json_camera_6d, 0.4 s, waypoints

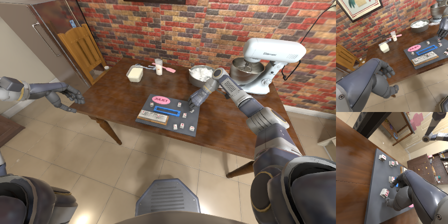R 161 -28 719, -22 41 89, -70 56 -43, 20, tips 15 22 124, 15 71 126, 6 44 74, -10 40 66, -22 39 59. L -367 -27 452, 26 61 75, -20 79 -57, 30, tips 15 -24 124, 21 -69 125, 4 -69 125, -12 -70 122, -28 -72 109. Base. Camera 602, 0 -61 -79
{"right": {"position": [0.161, -0.028, 0.719], "rotation": [0.676, 0.718, -0.166, -0.704, 0.562, -0.434], "gripper": 0.020, "thumb": [0.015, 0.022, 0.124], "index": [0.015, 0.071, 0.126], "middle": [0.006, 0.044, 0.074], "ring": [-0.010, 0.040, 0.066], "little": [-0.022, 0.039, 0.059]}, "left": {"position": [-0.367, -0.027, 0.452], "rotation": [0.946, -0.001, -0.324, -0.197, 0.794, -0.575], "gripper": 0.030, "thumb": [0.015, -0.024, 0.124], "index": [0.021, -0.069, 0.125], "middle": [0.004, -0.069, 0.125], "ring": [-0.012, -0.070, 0.122], "little": [-0.028, -0.072, 0.109]}, "base": [0.000, 0.000, 0.000]}

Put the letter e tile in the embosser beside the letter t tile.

{"right": {"position": [0.161, -0.017, 0.733], "rotation": [0.676, 0.718, -0.165, -0.703, 0.563, -0.434], "gripper": 0.010, "thumb": [0.015, 0.027, 0.124], "index": [0.015, 0.061, 0.126], "middle": [0.006, 0.044, 0.073], "ring": [-0.010, 0.041, 0.065], "little": [-0.021, 0.039, 0.060]}, "left": {"position": [-0.367, -0.027, 0.453], "rotation": [0.948, -0.002, -0.317, -0.191, 0.794, -0.577], "gripper": 0.030, "thumb": [0.015, -0.024, 0.124], "index": [0.021, -0.070, 0.125], "middle": [0.004, -0.068, 0.125], "ring": [-0.012, -0.071, 0.122], "little": [-0.027, -0.072, 0.109]}, "base": [0.000, 0.000, 0.000]}
